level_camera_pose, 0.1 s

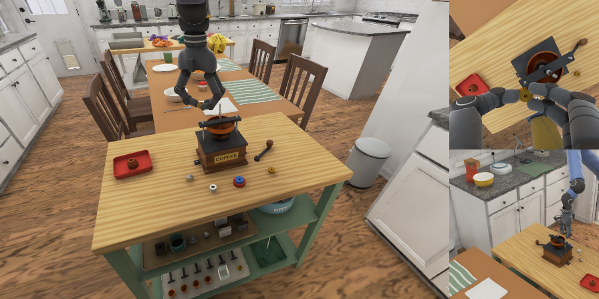R -77 296 601, 0 100 0, 97 0 -26, 13, tips 0 -19 158, 15 17 160, -15 16 160. Base. Head -3 38. Camera 526, 0 62 79, 100 0 0
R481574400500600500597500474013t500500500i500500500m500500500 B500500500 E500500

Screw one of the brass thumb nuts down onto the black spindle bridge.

R481577401500600500597499477000t500507496i500494497m500494497 E501500
